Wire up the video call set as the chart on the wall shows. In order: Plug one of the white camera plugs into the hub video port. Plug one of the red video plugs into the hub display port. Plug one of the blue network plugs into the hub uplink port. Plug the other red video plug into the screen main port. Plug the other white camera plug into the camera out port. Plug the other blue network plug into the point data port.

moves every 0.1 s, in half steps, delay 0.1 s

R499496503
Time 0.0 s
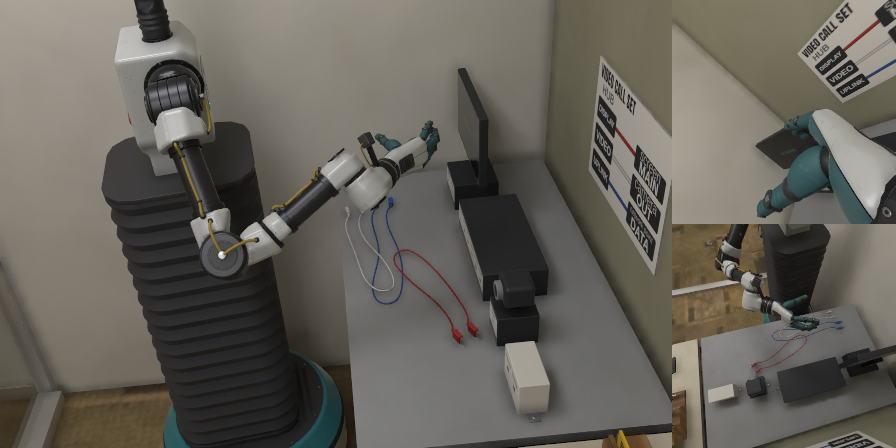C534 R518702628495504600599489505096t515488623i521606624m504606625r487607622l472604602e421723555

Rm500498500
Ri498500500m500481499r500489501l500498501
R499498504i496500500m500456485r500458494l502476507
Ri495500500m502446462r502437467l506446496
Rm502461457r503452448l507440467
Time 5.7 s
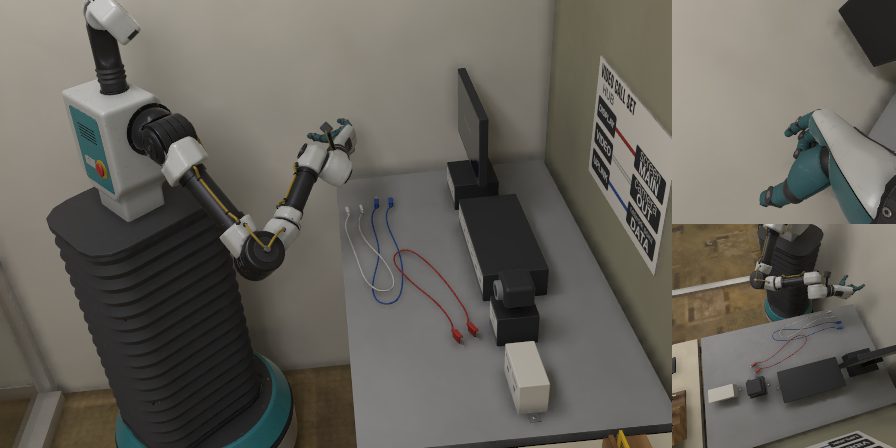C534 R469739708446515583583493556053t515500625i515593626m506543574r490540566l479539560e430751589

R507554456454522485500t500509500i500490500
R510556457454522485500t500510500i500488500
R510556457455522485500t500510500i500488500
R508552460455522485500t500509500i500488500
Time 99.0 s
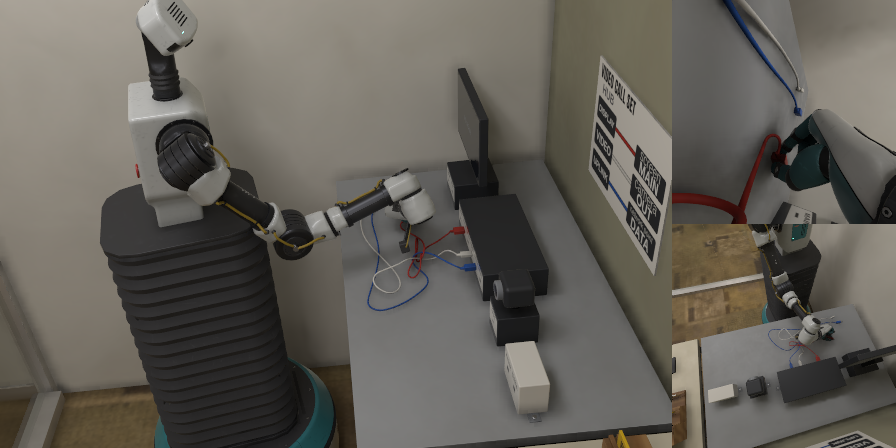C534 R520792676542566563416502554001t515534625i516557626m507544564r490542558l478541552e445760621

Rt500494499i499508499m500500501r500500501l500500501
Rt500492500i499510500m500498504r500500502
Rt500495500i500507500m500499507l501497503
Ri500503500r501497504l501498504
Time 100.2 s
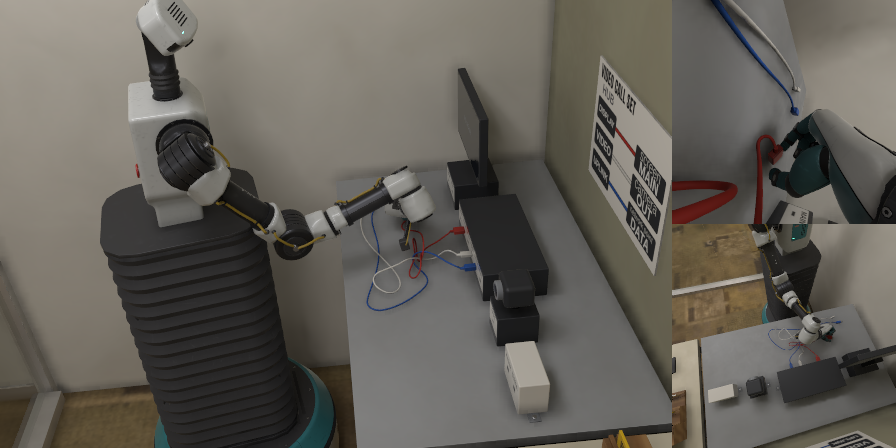C534 R520790676542566563416502554015t515526624i515568626m506543574r490540565l478539559e445760621

R493480463
R493484456
R495488458
R496492466
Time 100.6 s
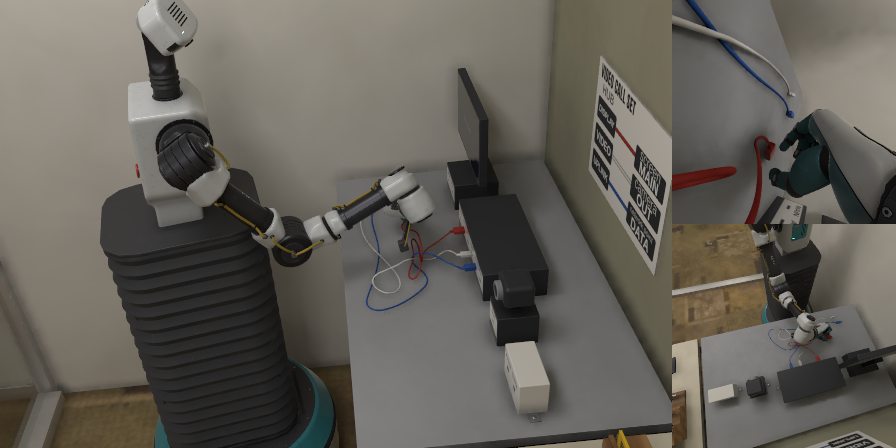C534 R519786668542566563416502554015t515526624i515568626m506543574r490540566l478539559e445762616

R495494476
hold
hold
R498496501
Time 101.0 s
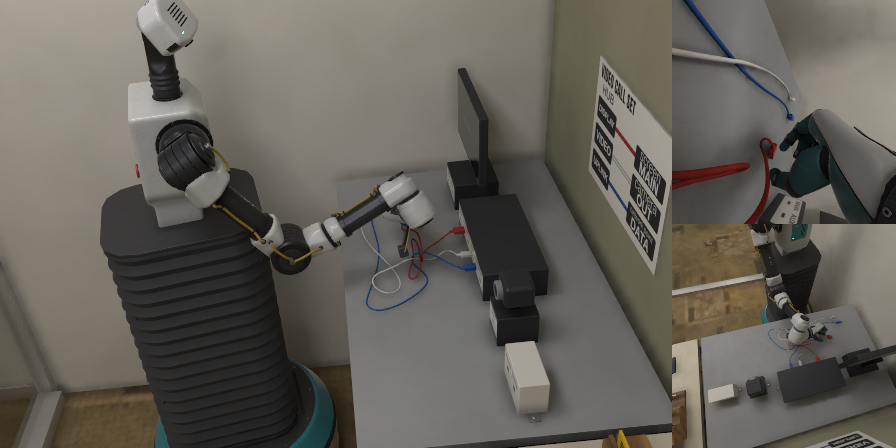C534 R519785663542566563416502554015t515526624i515568626m506543574r490540566l478539559e444763611

hold
R499496503498500501500t500495500i500504500
R498498507495500504500
R498498513490500507500
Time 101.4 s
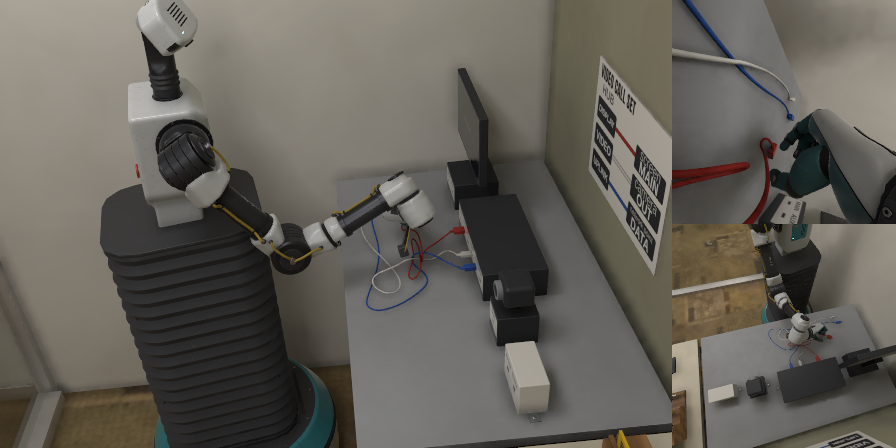C534 R519785663541567562416502554018t515523624i515570626m506543574r490540566l478539559e444763611

R496498520483500512500t500499500
R496498526479500515500
R497498530476500516500
R497502530476500516500
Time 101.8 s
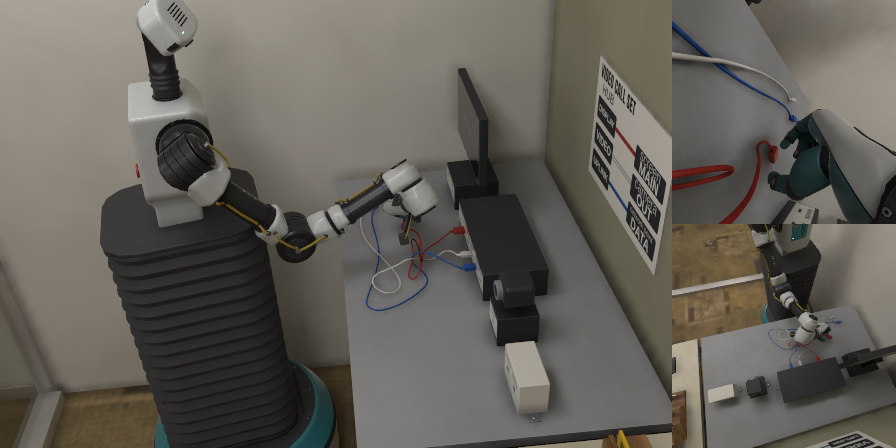C534 R519786667535577553416501554021t515521624i515572626m506543574r490540566l478539559e447760618

R496504528479500515500
R496506526483500512500
R498510526488500508500
R498514521
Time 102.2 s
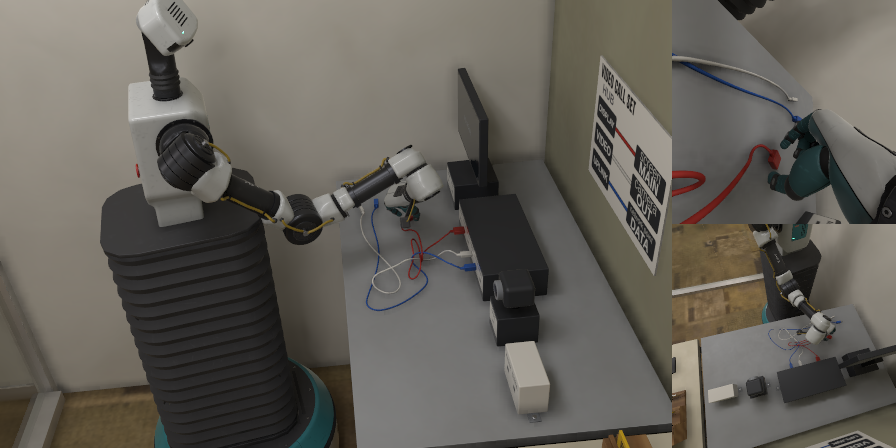C534 R518788672526587542416500554021t515521624i515572626m506543574r490540566l478539559e451754627

R499516517498500501500
R501514510
R500510508
R499504504
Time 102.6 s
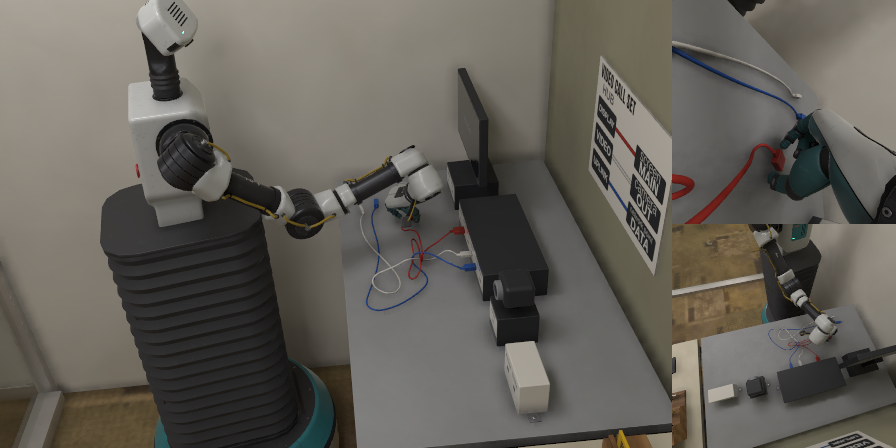C534 R518792675525588540416500554021t515521624i515572626m506543574r490540566l478539559e452752630

hold
hold
Rt500505500i500495500
hold
Rt500505500i500495500
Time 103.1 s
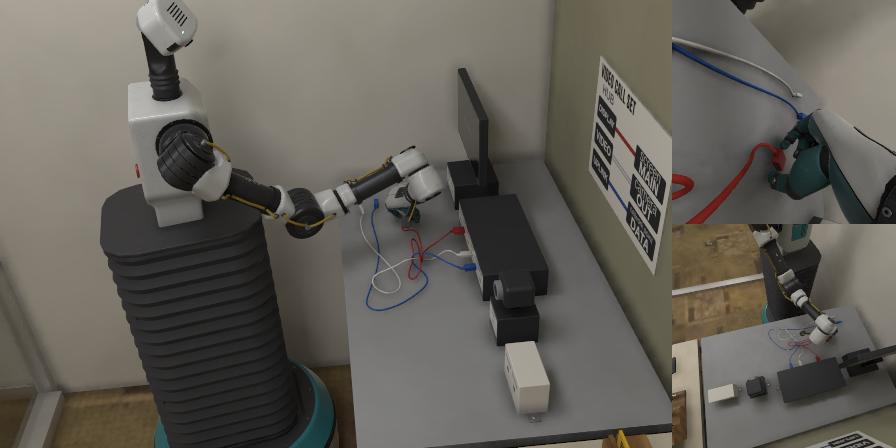C534 R518792675526588540416500554018t515523624i515570626m506543574r490540566l478539559e452751630

Rt500504500i500494500
Rt500504500i500494500
Rt500504500i500493500
Rt500504500i501492500
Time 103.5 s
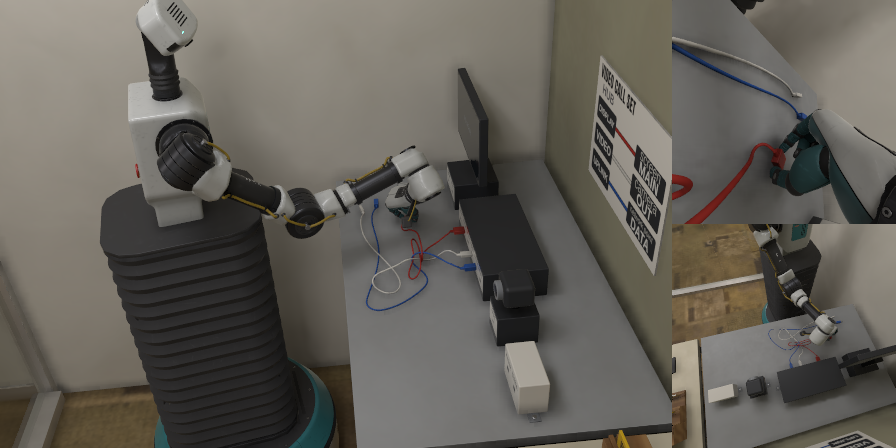C534 R518792675526588540416500554011t515529624i515565626m506543574r490540566l478539559e452751630

Rt500504500i501492499
Rt500502499i501494498
Rt501506498i502491497m500500498r500500498l501500499
Rt501508498i502490497m500500497r500500497l501500497
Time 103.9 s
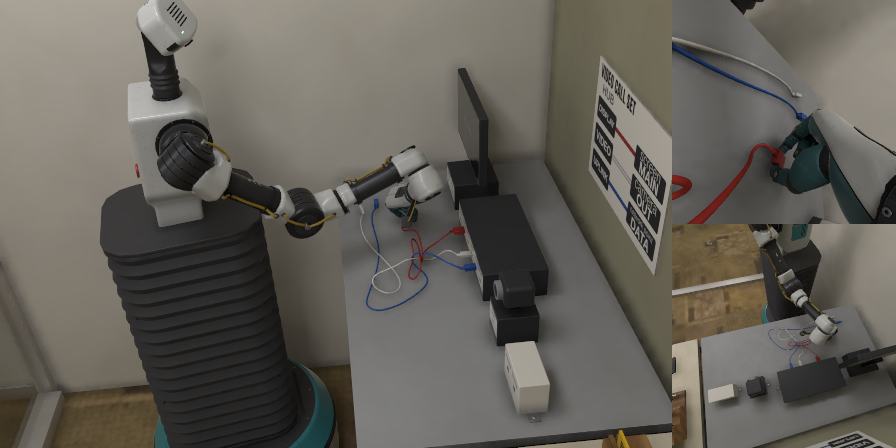C534 R518792675526588540416500554008t515529625i515562626m506543574r490540566l478539559e452751630

Ri501491498m500500497
Rm500500497r500500497l501500497
Rm500500497r500500497
Rm500500497r500500497l500500498
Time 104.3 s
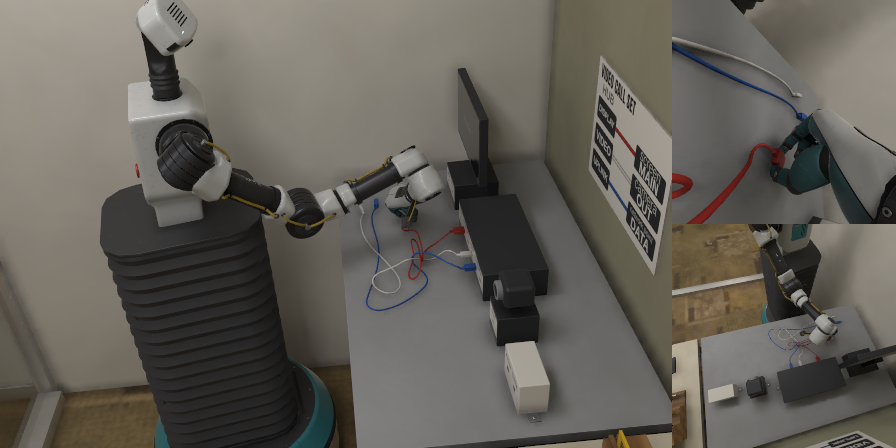C534 R518792675526588540416500554008t515530624i515562626m506544570r490540562l479539556e452751630

hold
R496496501m500500497r500501497l500501498
R496488501
R498474501t501505499i501494498m500500497l500501499
R498464501m500500499r499501500
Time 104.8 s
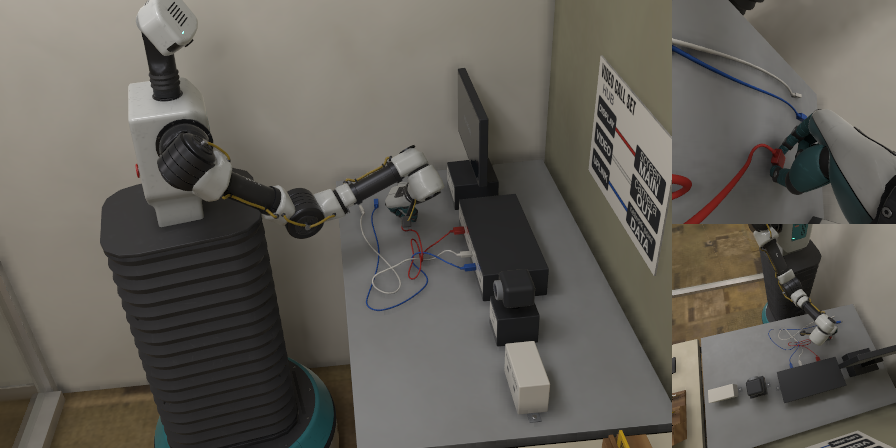C534 R518792675526588540416500554008t515530625i515561626m506544566r491541558l479540553e452751630

R496458501m500500501r499501501l500500501
R496456501i501495499m500500502
R499462503m500500502r500500501l500500501
R499474503
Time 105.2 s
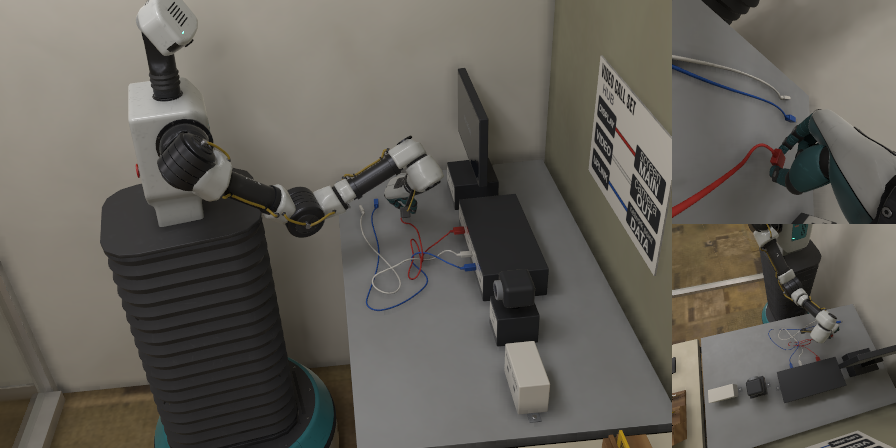C534 R518784675526588540416500554008t516529625i515562626m506544566r490542559l478540554e452751631

R498486501
hold
hold
hold
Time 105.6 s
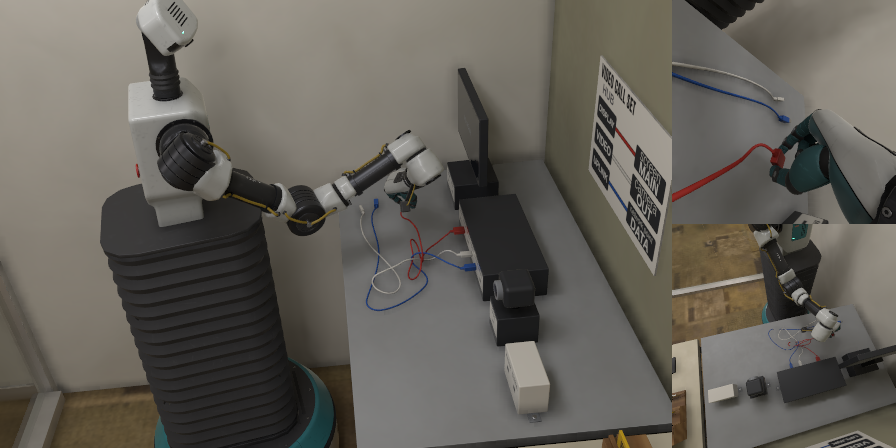C534 R518781675526588540416500554008t516529625i516562626m507544567r490542560l478540554e453750631

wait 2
R499496498
R501496496 B500501502
R501498491500502500500 B499501504
R502498487 B499502506
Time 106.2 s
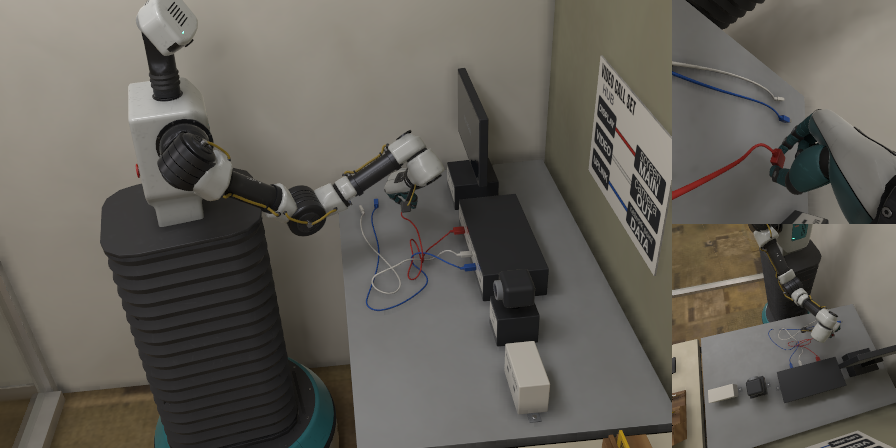C534 R518781675525588540415500553008t516529625i516562626m507544567r490542560l478540554e453750631

R503496482500504500500 B499502508
R504496480500504500500 B499502510
R507498475500504500500 B498503511
R508498470500506500500 B498504513
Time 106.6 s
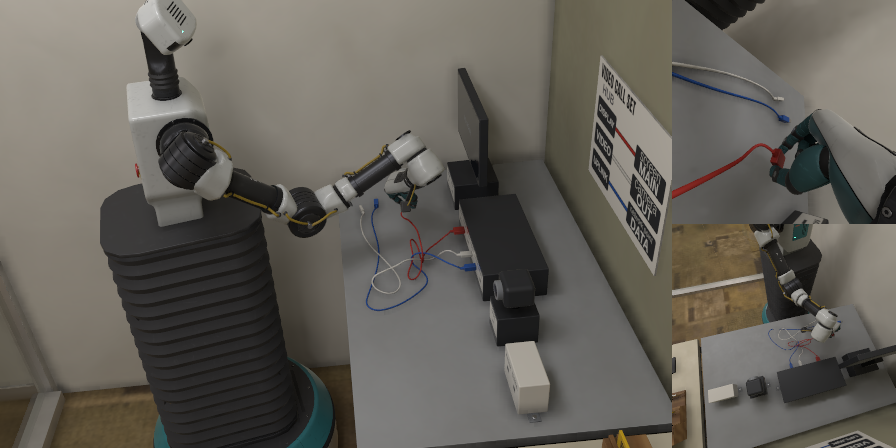C534 R518781675525588540416500554008t516529625i516562626m507544567r490542560l478540554e453751630

R508496466500506500500 B498504515
R508496464500506500500 B498504516
R510498459500508500500 B497504517
R512498457499508498500 B497505518
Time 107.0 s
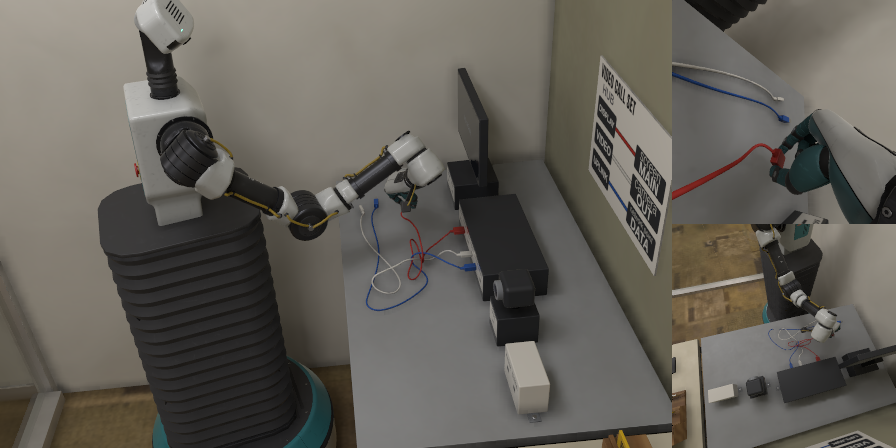C534 R518781675525588540416500554008t516529625i516562626m507544567r490542560l478540554e454752629

R513496454499508498500 B497505520
R513496454498508501500 B497505521
R514498450500508500500 B497506522
R513498448500508500500 B497506522
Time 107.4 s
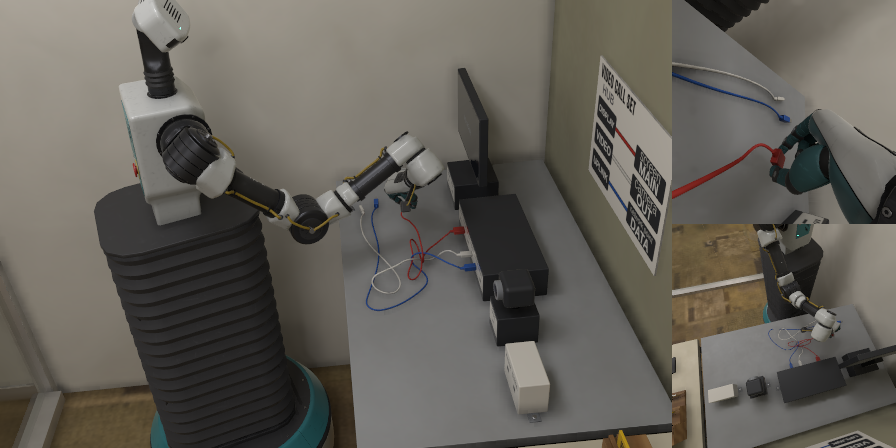C534 R518781675526588540416500554008t516529625i516562626m507544567r490542560l478540554e454754627

R514498445500510500500 B497506523
R514496445500510500500 B496506523
R516496443500510500500 B496507524
R514496443500510500500 B496507525
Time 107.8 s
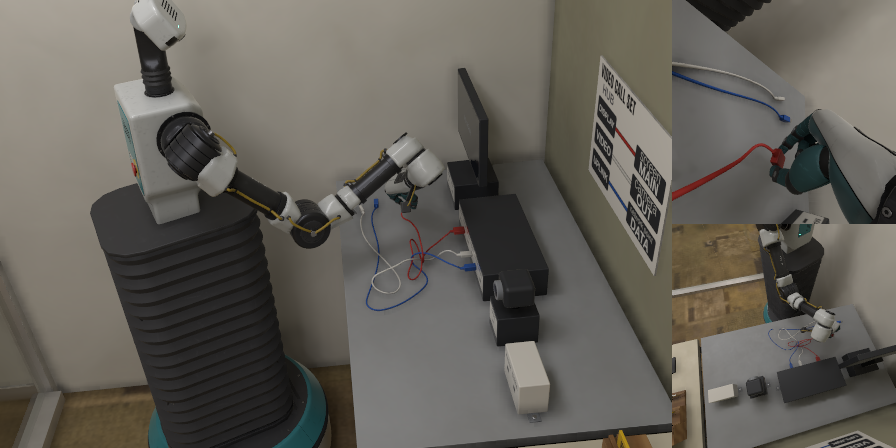C534 R518781674525588540416500554008t516529625i516562626m507544567r490542560l478540554e455755624

R516496443500510500500 B497506525
R516498443500510500500 B496506525
R517498440500510500500 B496507525
R514496443500510500500 B496507524
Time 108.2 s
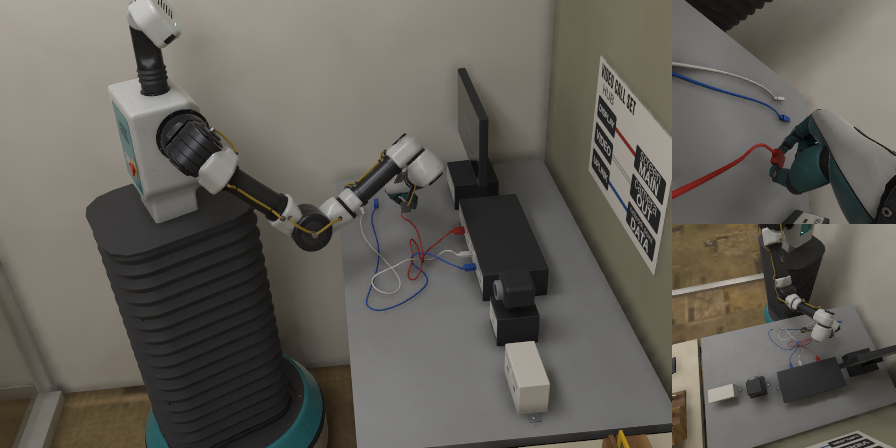C534 R518781675525588540416500554008t516529625i516562626m507544567r490542560l478540554e456756621

R514494443499510498500 B497506524
R514498445499510498500 B497506524
R517498447500510500500 B497506523
R513496448500508500500 B496506523
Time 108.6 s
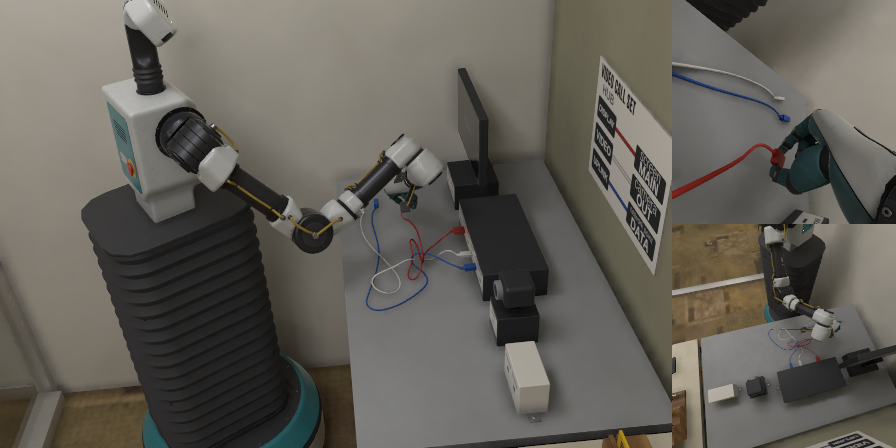C534 R519781675526588540416500554008t516529625i516562626m507544567r490542560l478540554e457755617

R511496448500508500500 B497506522
R512496450500508500500 B497505521
R514496456500508500500 B497505519
R512498457500508500500 B497505518
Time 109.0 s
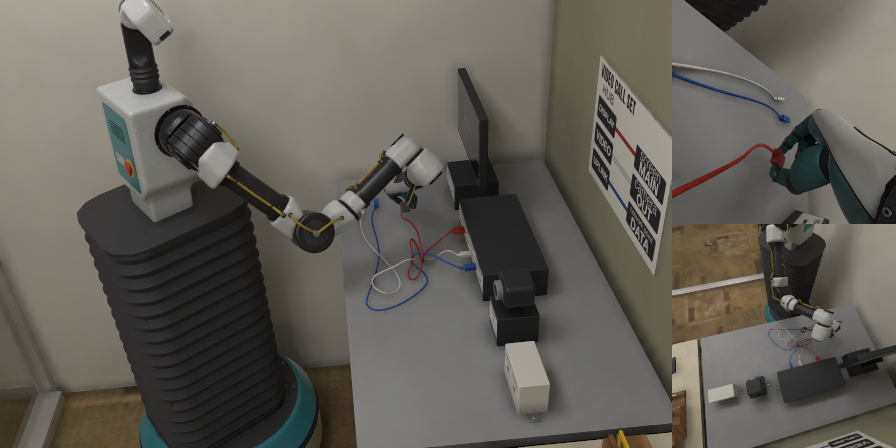C534 R518781675526588540416500554008t516529625i516562626m507544567r490542560l478540554e458753613

R508496460500506500500 B498505517
R508496464500506500500 B498504516
R509496468500506500500 B498504514
R508496470500506500500 B498503513
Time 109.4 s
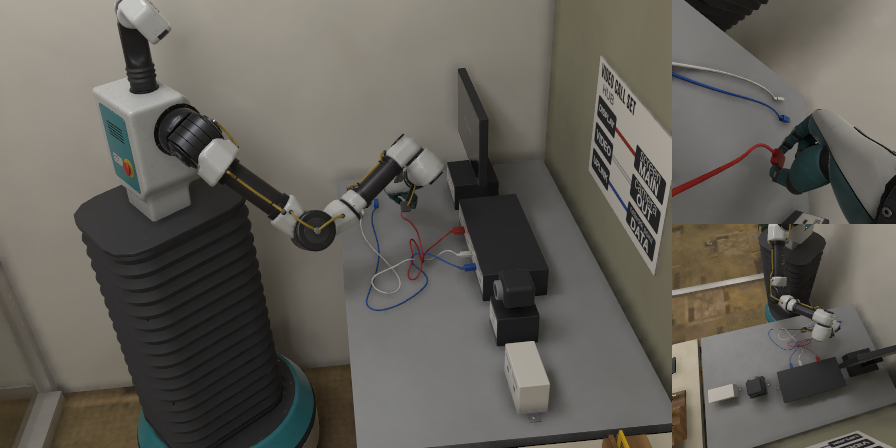C534 R518781675525588540416500554008t516529625i516562626m507544567r490542560l478540554e459751611

R504496474 B498503511
R504496478500504500500 B498502510
R503496482 B499502508
R502496487499502498500 B499502506
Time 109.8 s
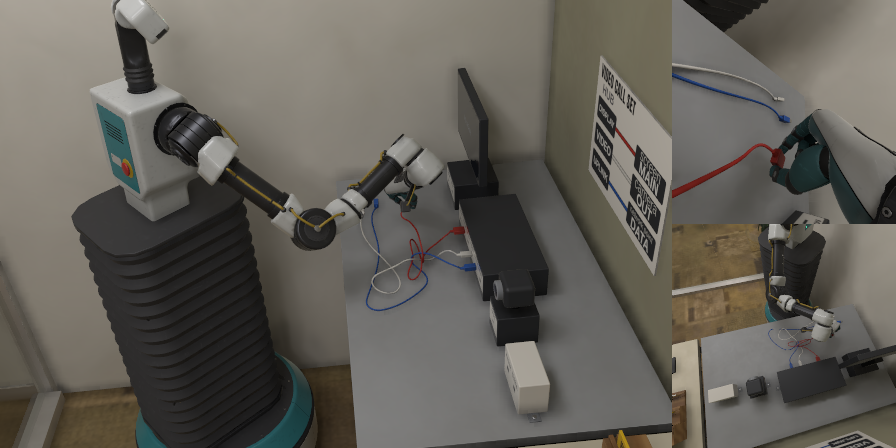C534 R518781675525588540416500554008t516529625i516562626m507544567r490542560l478540554e460749608

R501498491 B499501504
R499496496
hold
hold
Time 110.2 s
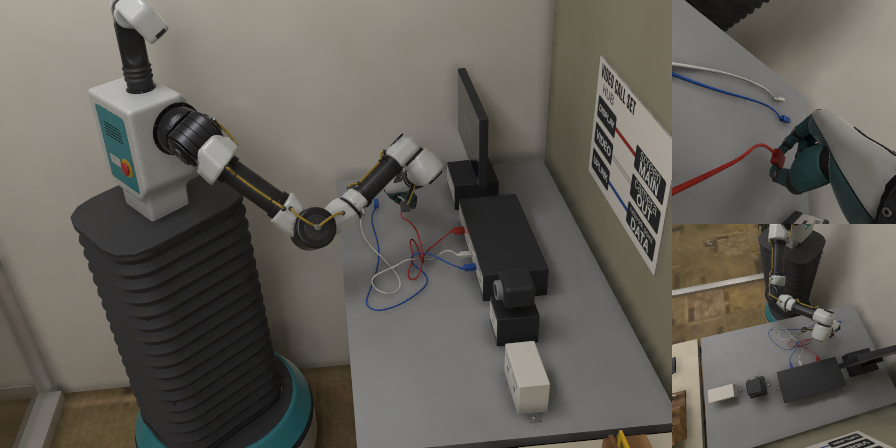C534 R518781675526588540416501553008t516529625i516562626m507544567r490542560l478540554e460748608

hold
hold
R500494508501508497500
R503494518503516497500
R509494529503526497500
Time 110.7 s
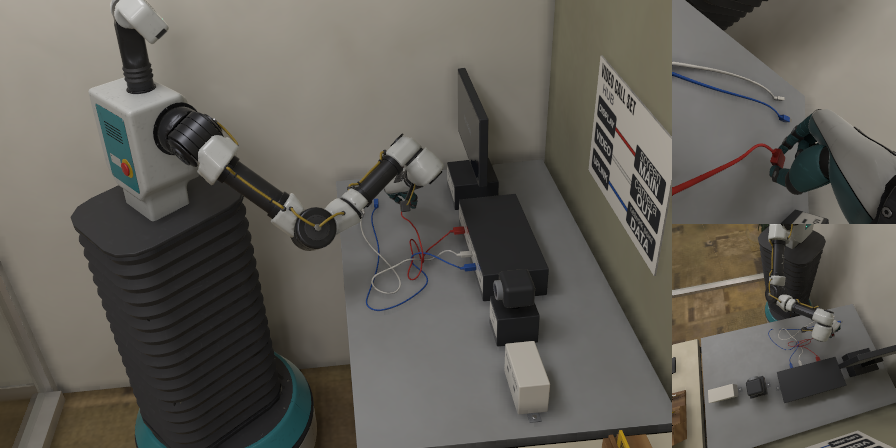C534 R519781675527588539417501555008t516529625i516562626m507544567r490542560l478540554e460748608

R512494540505536494500
R515494548506542492500
R516492552506544492500
R518492553506546492500t500507498r500500501l501500501
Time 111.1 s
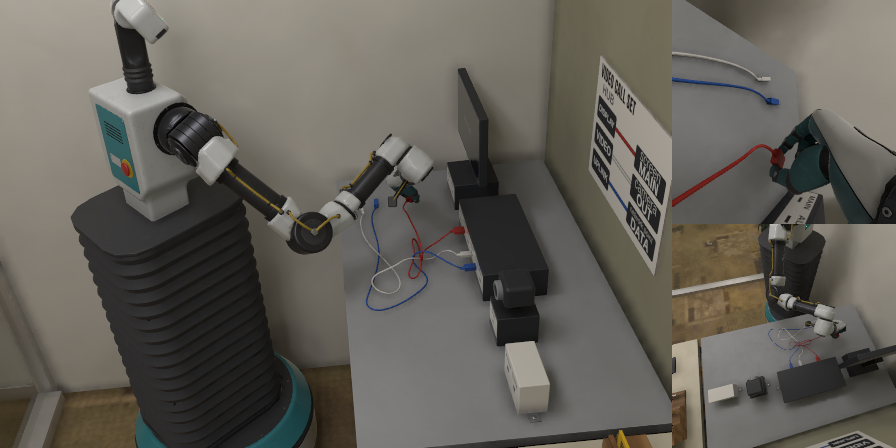C534 R522780683539586534432501574008t516529625i516562626m507544567r490542560l478540554e456752609

R518492553506548492500i500494498
R518492553507548489500t501508498i501493498m500500499r500500499l501500500
R519492555507548489500i501492498l500500499
R521492554506546492500m500500498r500501498l500500498
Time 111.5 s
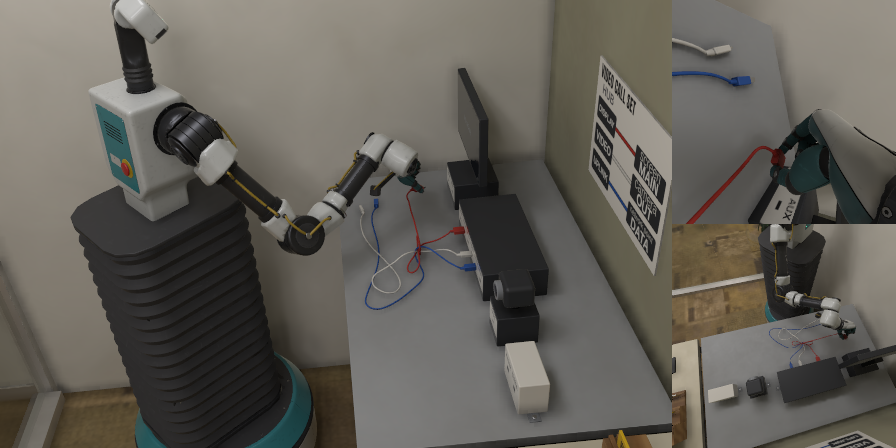C534 R527779693553582522461500592008t515530624i515562626m507544567r490542560l479540555e450760620

R522494550506544492500r500501498l500501498
R524498545506538492500
R524504537504530492500m500501499
R528510523501520496500
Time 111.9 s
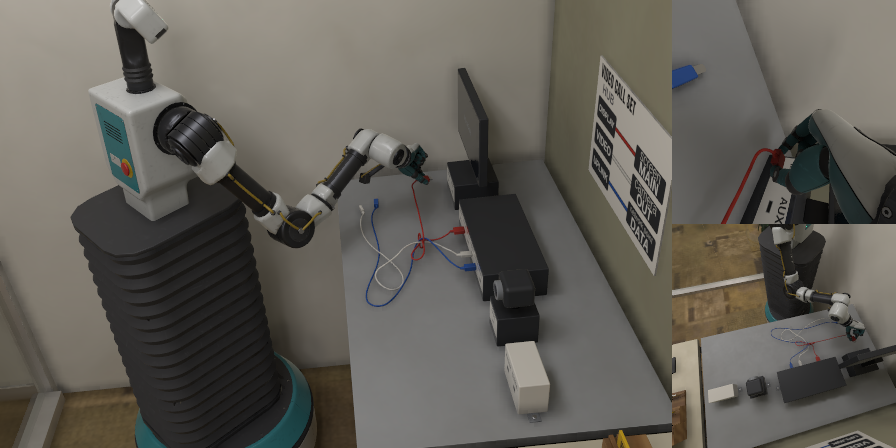C534 R533779704561579508491497600008t515530624i516561626m507544566r490542558l478541552e443764637

R529518512499512496500
R527516506t502507498i501494498
R520514502t502508498i501493498
R515506500502500499500t502507498i501494498
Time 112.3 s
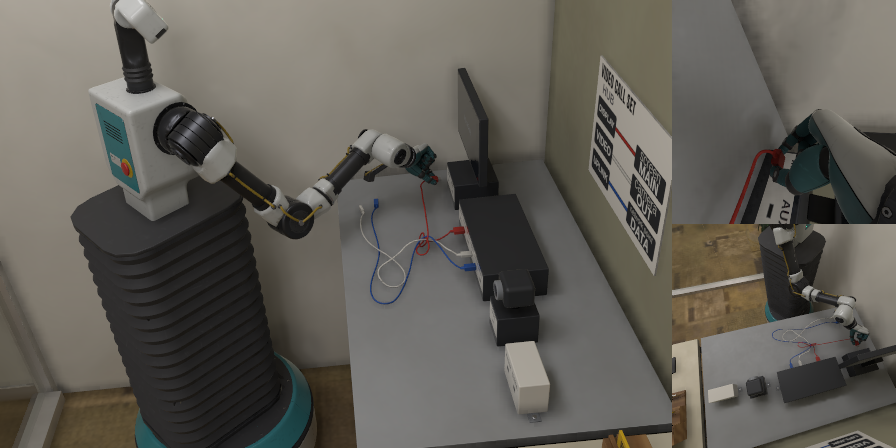C534 R539782707564577502501497600009t515529624i516561626m507545565r490542558l478541552e443763644

R508504500t501506499i500496499m500499501r500500501l500499501
Rm500499502r500499502l500499502
hold
Rm500500502
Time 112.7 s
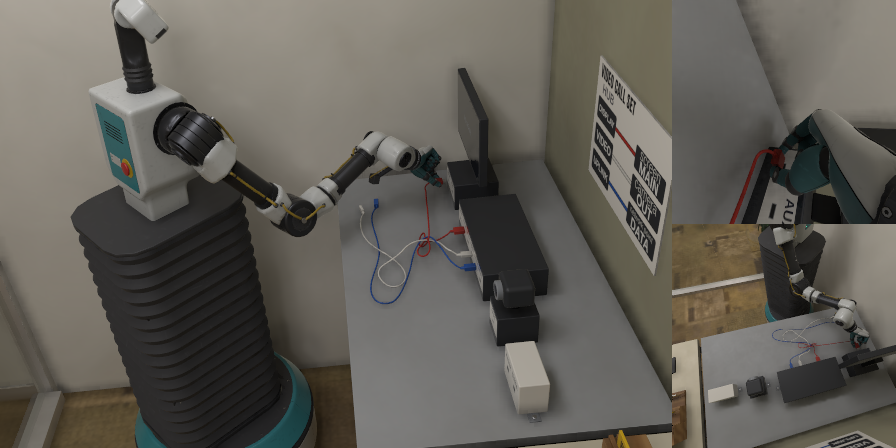C534 R542784707564577502501496600009t515529625i515561626m507544566r490542559l478541553e445762644

hold
hold
hold
R496496501
hold
R496496501
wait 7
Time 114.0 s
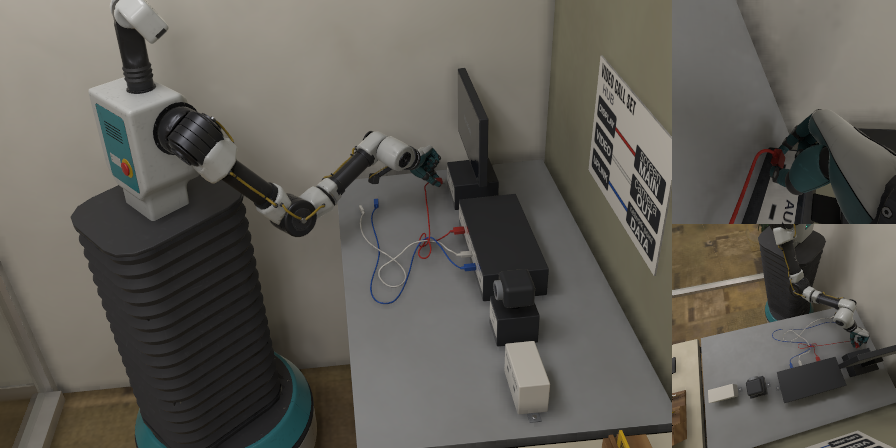C534 R541784707564577502501496600009t515529625i515562626m507544568r490541560l478540554e445762644

R500496500499502498500
R501498502
R503498503497504497500
R505498503497506497500
R507496502
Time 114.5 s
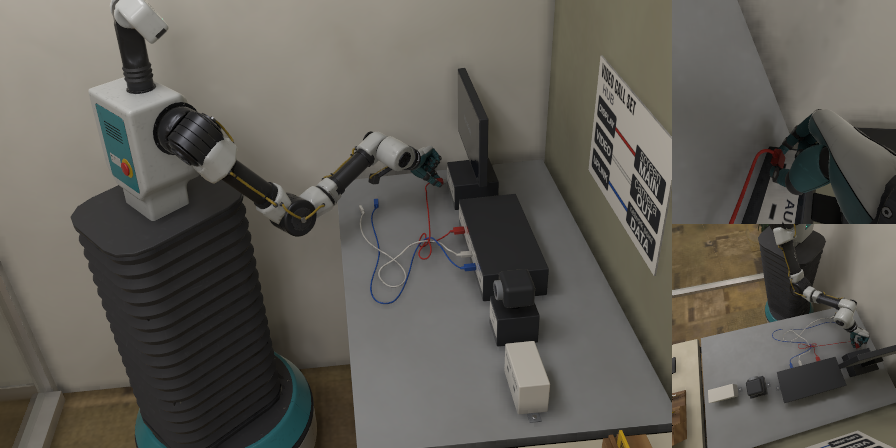C534 R542784707564576501503497600009t515529625i515562626m507544568r490541560l478540554e444762646

R504496501499502498500
R504496499
R502498499499502498500
R503496501
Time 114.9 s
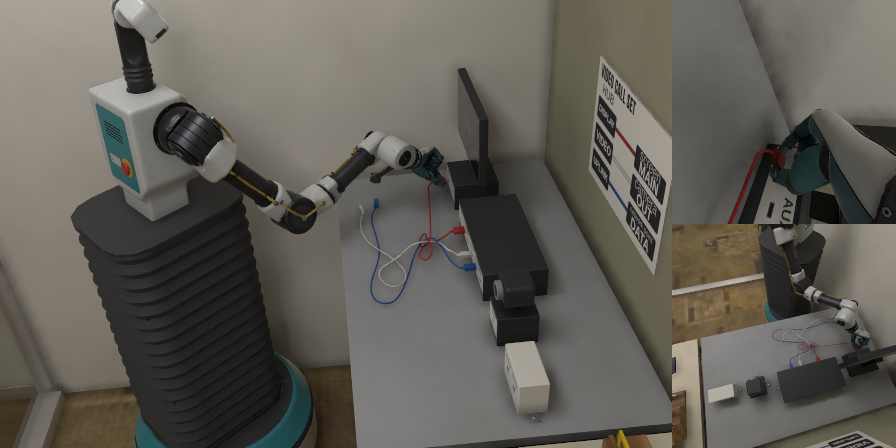C534 R544784707565576499505498600009t515529625i515562626m507544568r490541560l478540554e445761647

hold
hold
hold
R500496500t501511497i501491497r500500501l501500501
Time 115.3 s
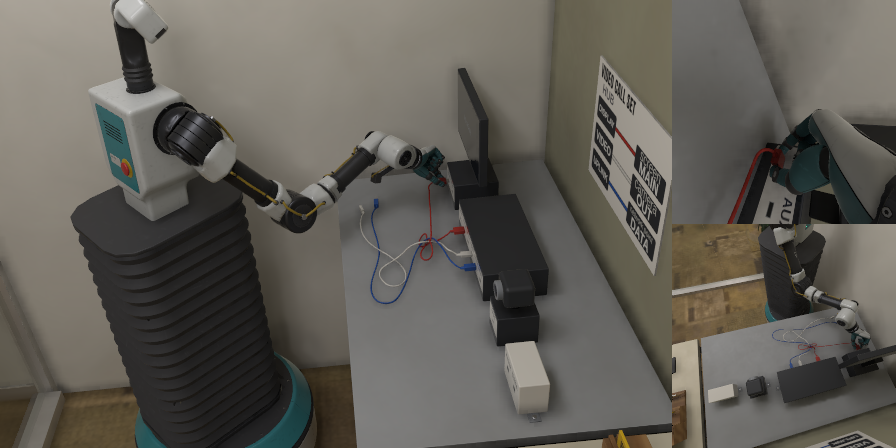C534 R544784707566575498506498600009t515529625i515562626m507544568r490541560l478540554e445761647

R501496497t502518494i503484494r499500500l501500500
R503496497t503527490i504476490m500500498r500501498l500500499
R505496496t503529488i505473488m500500497l500501498
R507496496i501472487r500501497l500501498
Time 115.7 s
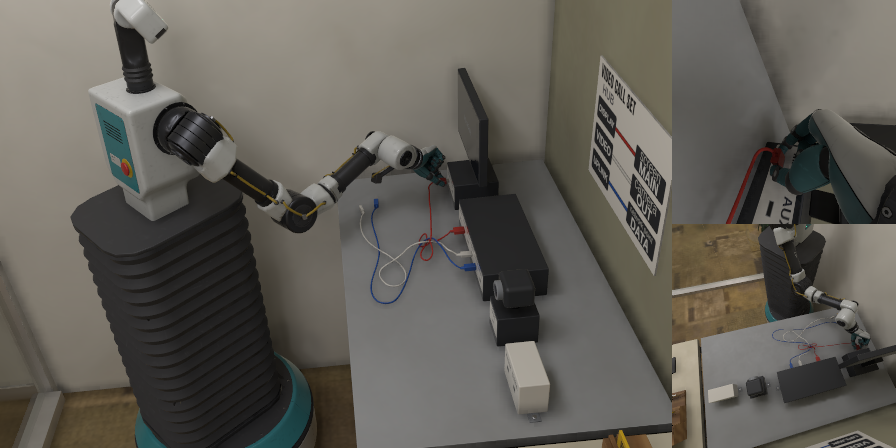C534 R545784707566575498506498600007t516531624i520561626m507544567r490542560l479540554e445761647

R510496497t504528489m500501498l500501498
R513494496m500501498
R515494493
R517496493
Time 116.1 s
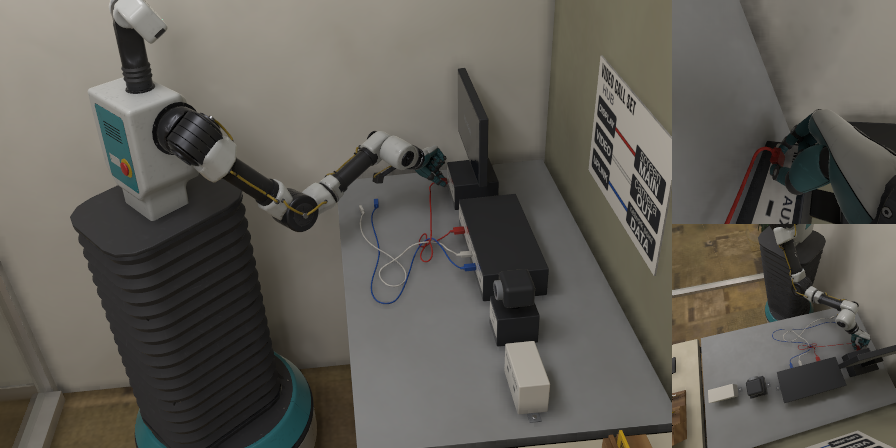C534 R546784707565576498505498600007t517531624i517561626m507545564r490543557l478542551e446760647

R519496492
hold
R512496492
R512496492
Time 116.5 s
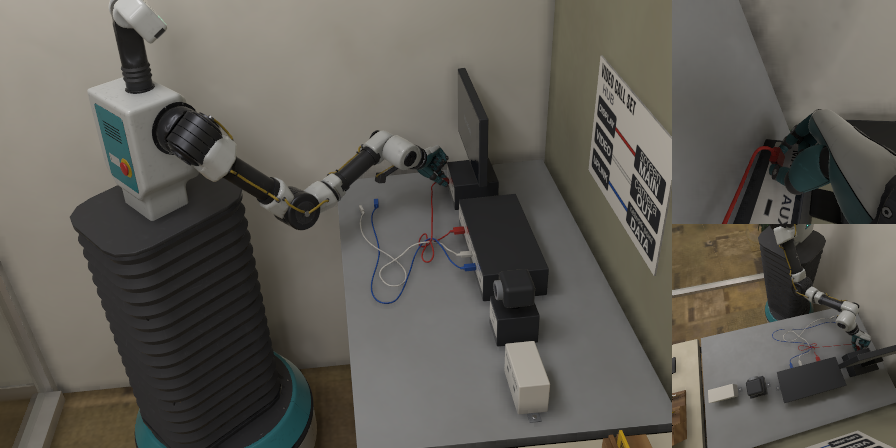C534 R547784707565576499505497600007t517531624i517561626m507545563r490543557l478542551e448759647

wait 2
R510496493
R507496496
R503496497
R499496498499500498500
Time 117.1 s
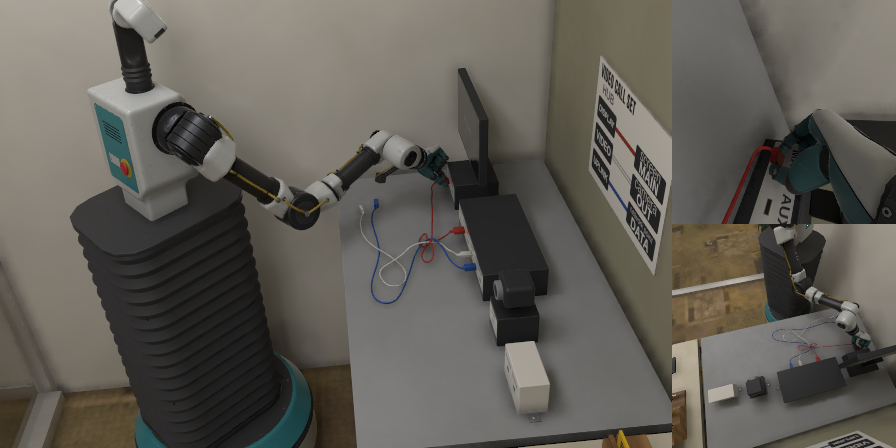C534 R547784707565576499505497600007t517531624i517561626m507545563r490543557l478542551e448759647

R496496499500500500500
R494496500
hold
R494496500
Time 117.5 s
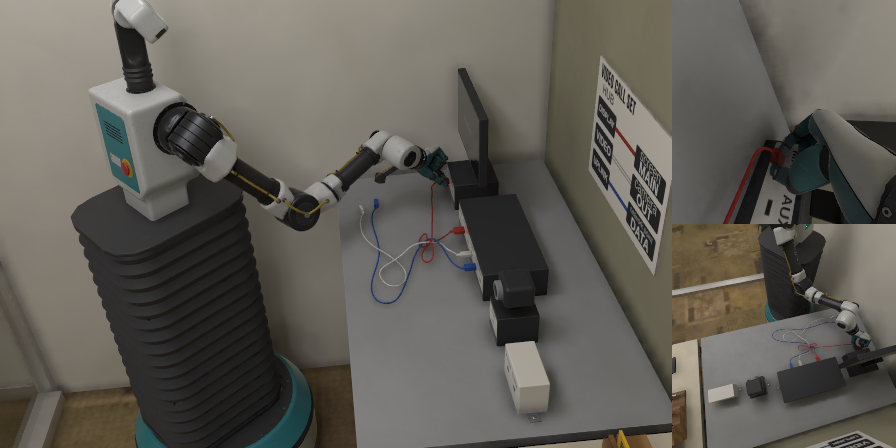C534 R547785707565576499505497600007t516531624i516561626m507545563r490543557l478542551e447759647

Rt503521493i503480493m500500499r500501499l500500499
Rt503518494i502483494
Rt503520493i502480493
Rt503523492i502477491
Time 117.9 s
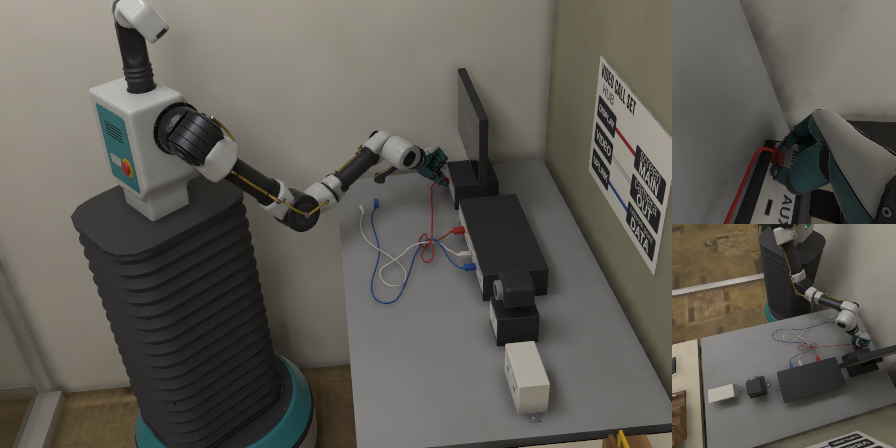C534 R546784707565576499505497600007t516531624i517561626m507545562r490543556l478542551e447760647

Rt503519494i503481493
Rt502506498i502494498
Rt501499500i501501500
Rt501497500i500503500
Rt501495500i500505500
Rt500492500i499509499m500498503r500498503l501498502
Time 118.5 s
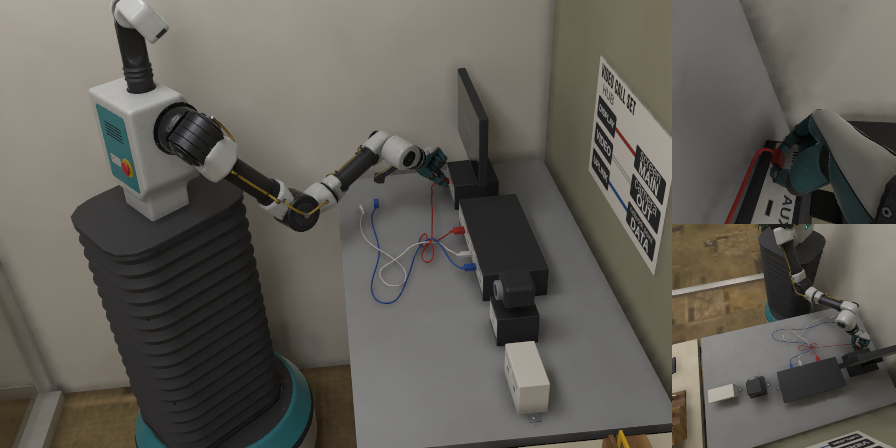C534 R546785707565576499505497600011t515529624i516563626m507545562r490543556l478542550e447760647

Rt500495500i499506499m500498507r500499503l501498505
Rt499498500i499503500m500498508r500498506
R498494501t500501500m500500506r500499504l500501504
R494490500t500501500m499501505l500500504
